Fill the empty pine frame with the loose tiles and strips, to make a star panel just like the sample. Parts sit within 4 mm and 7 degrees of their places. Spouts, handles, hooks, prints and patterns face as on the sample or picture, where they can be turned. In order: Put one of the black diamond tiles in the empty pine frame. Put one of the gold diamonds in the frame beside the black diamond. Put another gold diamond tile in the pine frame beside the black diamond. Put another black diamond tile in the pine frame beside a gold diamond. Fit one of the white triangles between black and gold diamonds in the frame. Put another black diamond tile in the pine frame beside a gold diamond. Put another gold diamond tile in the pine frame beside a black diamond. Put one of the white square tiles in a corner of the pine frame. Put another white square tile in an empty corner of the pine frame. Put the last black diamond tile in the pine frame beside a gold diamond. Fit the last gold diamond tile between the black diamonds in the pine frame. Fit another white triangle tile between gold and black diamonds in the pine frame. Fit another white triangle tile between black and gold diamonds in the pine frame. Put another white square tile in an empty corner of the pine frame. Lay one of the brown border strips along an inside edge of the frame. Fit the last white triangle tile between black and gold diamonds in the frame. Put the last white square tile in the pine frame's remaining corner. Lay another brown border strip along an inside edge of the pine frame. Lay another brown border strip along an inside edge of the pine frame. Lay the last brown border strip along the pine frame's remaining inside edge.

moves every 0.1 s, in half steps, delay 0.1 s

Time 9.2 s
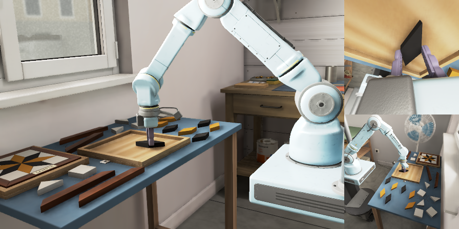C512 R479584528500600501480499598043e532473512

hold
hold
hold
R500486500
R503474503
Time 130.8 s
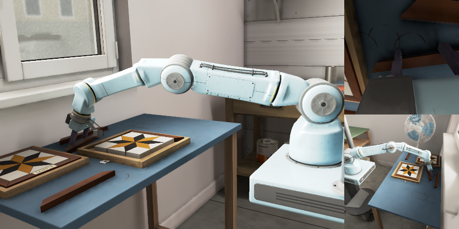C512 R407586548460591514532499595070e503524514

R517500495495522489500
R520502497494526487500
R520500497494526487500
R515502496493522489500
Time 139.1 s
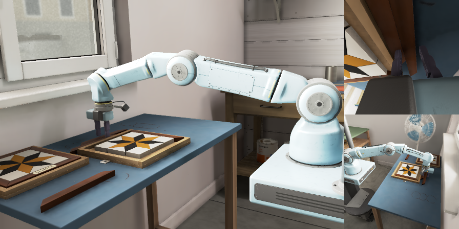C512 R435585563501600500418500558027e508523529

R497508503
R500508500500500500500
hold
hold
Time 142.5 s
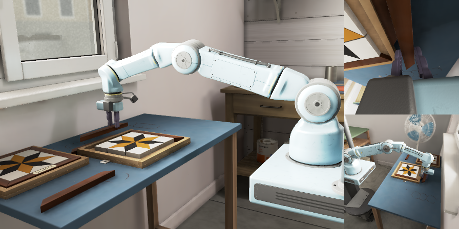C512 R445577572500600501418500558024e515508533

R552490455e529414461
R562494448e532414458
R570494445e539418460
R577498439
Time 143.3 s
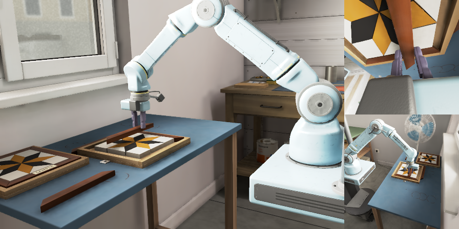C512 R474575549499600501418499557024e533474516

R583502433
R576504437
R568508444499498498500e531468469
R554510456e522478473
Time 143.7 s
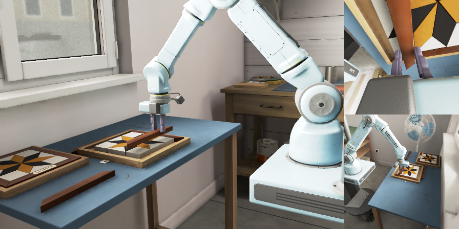C512 R491576535500600501417499556024e542464509

R536510471
R521510486500500500500
hold
hold
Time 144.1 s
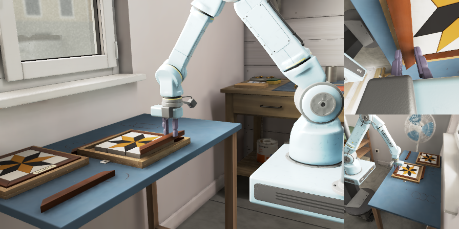C512 R498578529500600501417499556024e543463507

hold
R500500500
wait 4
R500506500
R500510500501498502500
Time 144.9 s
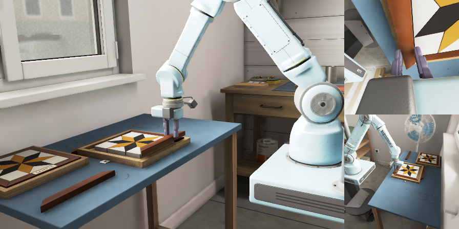C512 R498579529500600501417500556024e543463507

R501512502
R499508502
R495504504
R493502504498500501500
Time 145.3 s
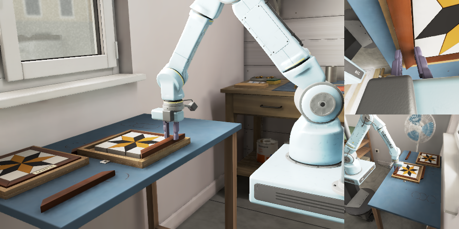C512 R498581530499600501416499555024e542464508

R497504503496500501500
R498504501495500504500
R499502498
R499502498500500500500
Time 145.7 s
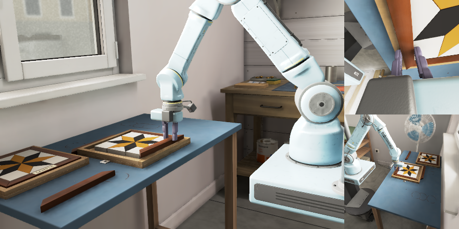C512 R497581530498600498416499555024e542465511

R499504498503500497500
R500506500
R502506499502500499500
R502506499502500499510
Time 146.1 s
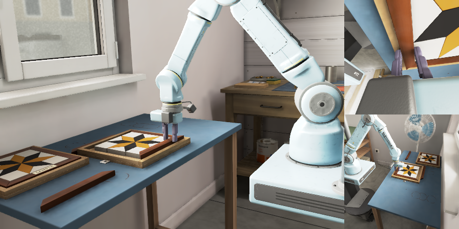C512 R497582530499600500416499555024e541465509

R500504500502500499505
hold
R500500500
hold
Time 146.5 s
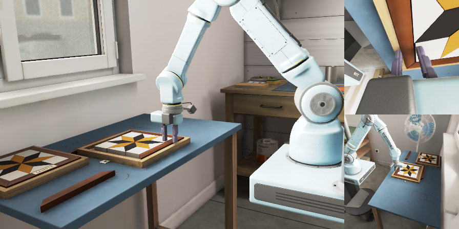C512 R497583530499600501416499555030e540466509

hold
R500492500
R498482499
R483478498499500502500
R462478496500500506506
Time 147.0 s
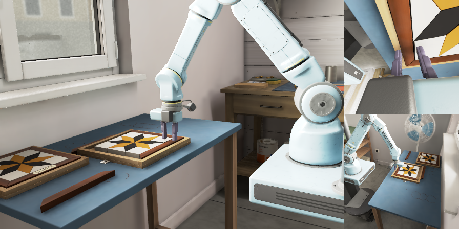C512 R496580529498600500416498555030e542464508

R436480495500500508500
R417484492501502510500
R404494491501502510500
R400500490499500511500
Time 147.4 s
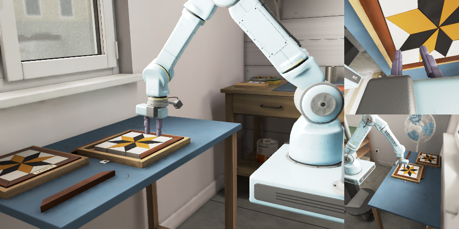C512 R479576528491600501417492556036e537468507

R398502491499500511500
R400502492501502510500e456542489
R399500488501502512500e455544486
R400502490501500512500
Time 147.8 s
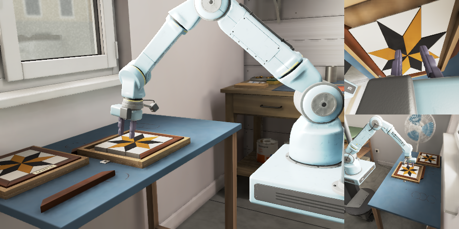C512 R456577526484599501418486556036e527477506

R398502493501500512500
R398502491499500511500
R398502491499500513500
R400506492501500512500
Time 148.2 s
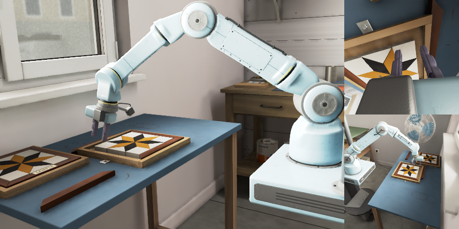C512 R434577524476597501420479556036e516490505

R412510491501500510500
R426512494501502510500
R448512498501502510500
R470512498
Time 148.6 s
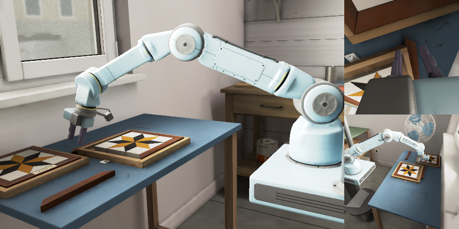C512 R418580522469595502422473556036e509504505

R488506501
R496504501501500502500
hold
hold
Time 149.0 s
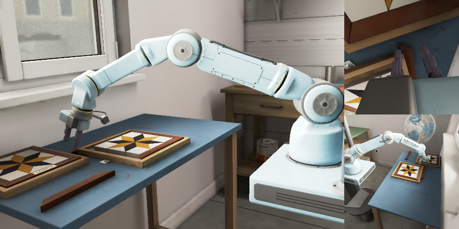C512 R416580522468595502422472556036e508505505

hold
R501514502
R499528502
R499532502
R498524501501500502500
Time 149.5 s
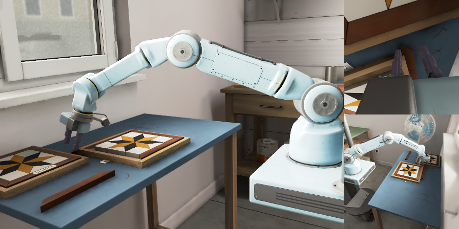C512 R416584522468595502422472556036e507508506

R495512504
R489504507
R483500513
R478500517
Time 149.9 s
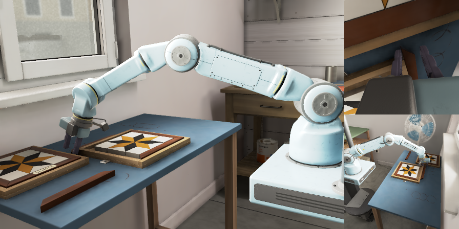C512 R414587524467594502422471556036e506511507

R476500519
R476500519
R481500514
R486502510
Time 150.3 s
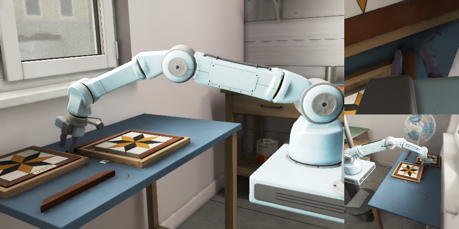C512 R409586527467594502422471556036e503520509

R491500507
hold
R500500500
hold
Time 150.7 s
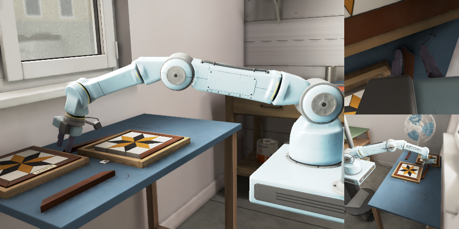C512 R408587529467594503422471556036e503523510

R500496500
R500472500
R502450501499500498500
R514452513494502493500
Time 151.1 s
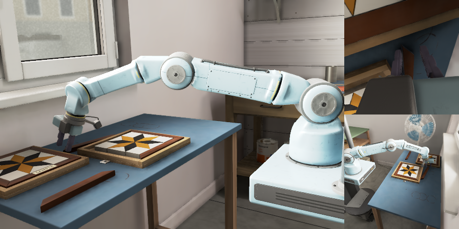C512 R408583529467594502422471556036e504520510

R528468527490506488500
R547480549487510485500
R560492560487512483500
R561506562485512481500
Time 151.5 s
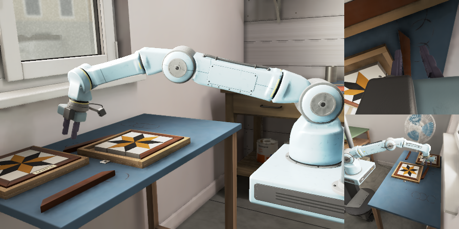C512 R416576536476597497424483562036e506515517

R554518553485510481500
R540524539487508485500
R523522523491506490500
R508514508
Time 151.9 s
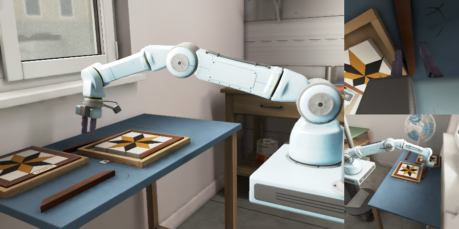C512 R426580547487598488427499569036e508517524

hold
hold
hold
hold
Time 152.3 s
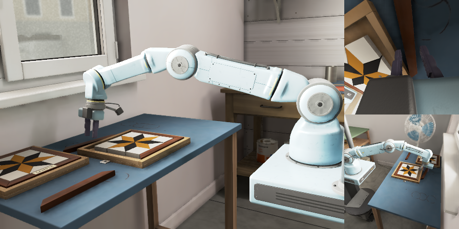C512 R427581547488598488428500569036e508517525

R500510500
R500520500
R500522500
R498516501502498499486
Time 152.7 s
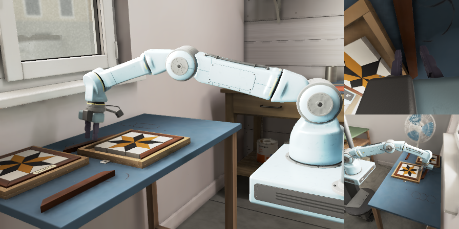C512 R427585547488598488428500569036e508518525

R497510503
R497504503500500500500
hold
R498500501500500500493
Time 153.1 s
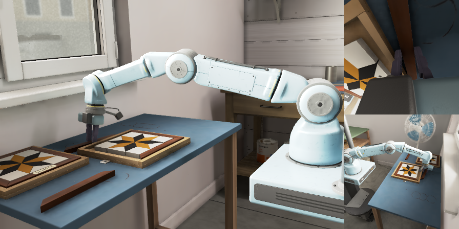C512 R426585548488599488427500569025e507520525

hold
R500500500
hold
hold
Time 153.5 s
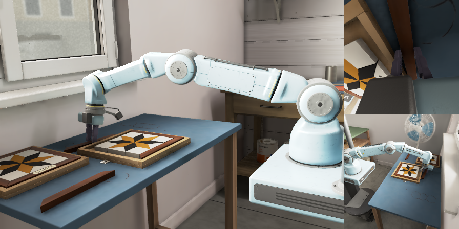C512 R426585548488599488427499569024e507521525

hold
R498492501
R497482503
R499468502
R500462500500502500500
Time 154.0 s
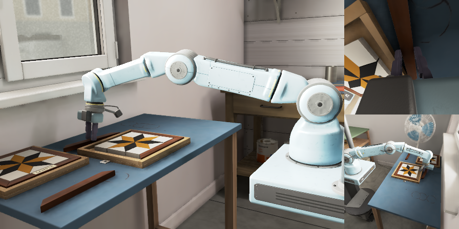C512 R426581548488599488427499569024e507520525

R506464490500512500500
R511474480500522500500e507444473
R515480471500528500500e511438464
R516488469500534500500e514440461
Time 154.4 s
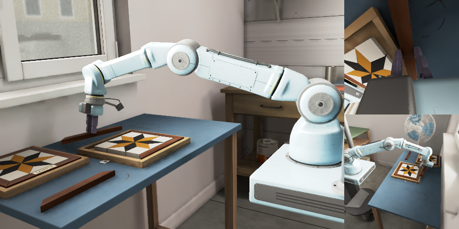C512 R428575544486599490438499578024e509510521

R519494464500536500500
R520496459500536500500
R520500461500536500500
R521500463500536500500
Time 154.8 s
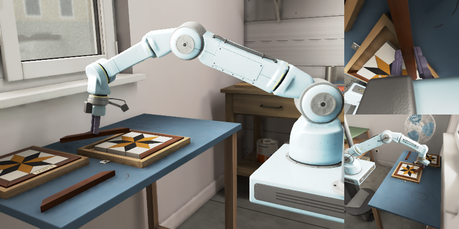C512 R432575536484598494462499593024e512499511

R521498463500536500500
R520500461499536498500
R520500461499534498500
R520500461500536500500
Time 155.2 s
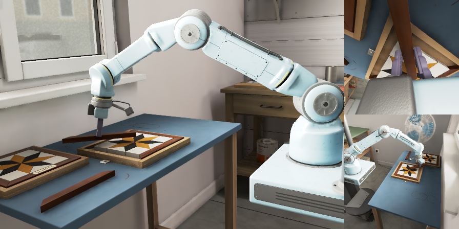C512 R437575528483598498489500599024e515492502

R521500463500536500500
R521500463500536500500
R521500463502536499500
R520500461502536499500
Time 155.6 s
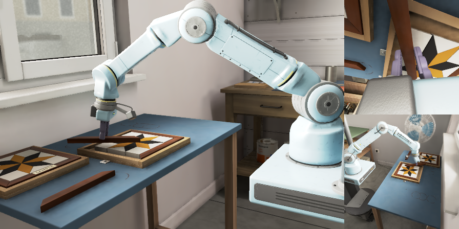C512 R441575520482598503516500599024e518488491

R519500464499536498500
R520504466499536498500
R518508468500536500500e506502448
R515510473500534500500
